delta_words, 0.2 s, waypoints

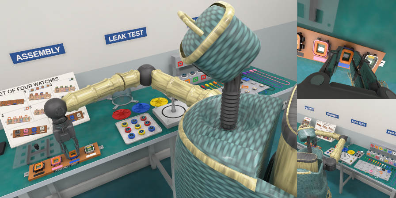R -422 637 725, 0 100 1, 92 0 40, 33. Base. Camera 1459, -5 49 87, 99 11 0

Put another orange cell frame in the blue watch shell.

R left 1 up 1 open 15 B500500500
